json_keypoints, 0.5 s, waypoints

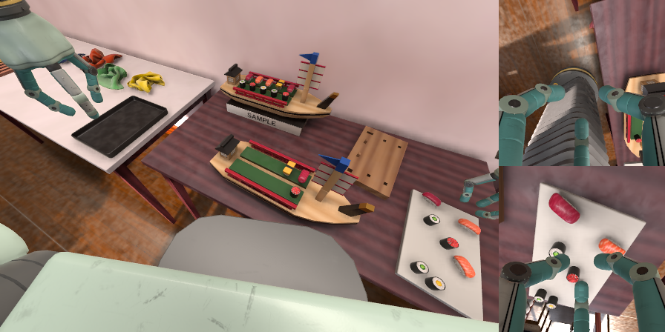R 392 -590 117, -13 11 -99, -62 -79 0, 34, tips 0 -25 147, 21 12 147, -22 12 147. L 367 391 359, 0 0 -100, 100 -6 0, 46, tips 0 31 146, 27 -16 147, -26 -16 147. Base. Camera 97 9 587, 58 8 -81, 14 -99 0
{"right": {"points": [407.7, -603.1, 234.9, 408.7, -569.2, 116.7, 375.4, -611.5, 116.5], "thumb": [0.0, -24.6, 146.5], "index": [21.5, 12.5, 147.1], "middle": [-22.2, 12.3, 146.9]}, "left": {"points": [367.8, 390.9, 478.9, 400.3, 388.7, 358.9, 334.5, 392.6, 359.0], "thumb": [0.0, 31.0, 146.4], "index": [27.0, -15.6, 147.0], "middle": [-26.5, -15.5, 146.7]}, "base": [0.0, 0.0, 0.000]}

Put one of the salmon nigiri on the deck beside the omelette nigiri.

{"right": {"points": [389.8, -646.0, 203.0, 395.2, -611.4, 85.1, 355.9, -648.9, 84.8], "thumb": [0.0, -24.7, 146.5], "index": [21.3, 12.5, 147.1], "middle": [-21.4, 11.8, 146.9]}, "left": {"points": [368.0, 391.0, 478.8, 400.6, 388.8, 358.7, 334.6, 392.6, 359.0], "thumb": [0.0, 30.7, 146.8], "index": [27.1, -15.8, 146.9], "middle": [-26.6, -15.7, 146.7]}, "base": [0.0, -0.1, 0.000]}
